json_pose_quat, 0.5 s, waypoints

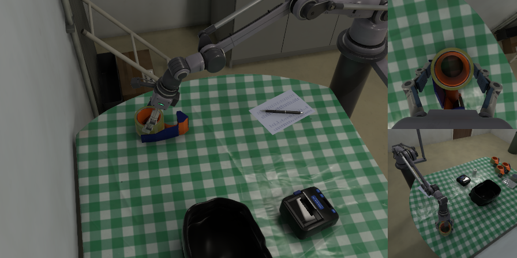R 750 99 57, 40 -13 -91, -29 -96 1, 89. Camera 799 968 1040, -14 -62 -77, -98 22 0
{"arm": {"position": [0.750, 0.099, 0.057], "rotation": [0.038, 0.966, -0.142, 0.214], "gripper": 0.089}}

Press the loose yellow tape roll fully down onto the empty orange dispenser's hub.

{"arm": {"position": [0.750, 0.099, 0.058], "rotation": [0.039, 0.966, -0.142, 0.213], "gripper": 0.106}}
